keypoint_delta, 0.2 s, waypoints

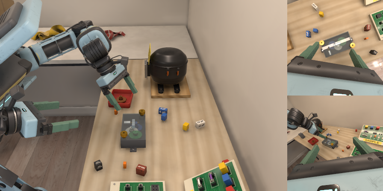R -224 463 654, 76 29 58, 62 -3 -79, 110. L -74 587 926, 49 86 -17, -52 13 -84, 100. Base. Camera 742, -1 53 85, 100 1 0

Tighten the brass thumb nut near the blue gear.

R500500500 L489500497530480485492505506 B500500500
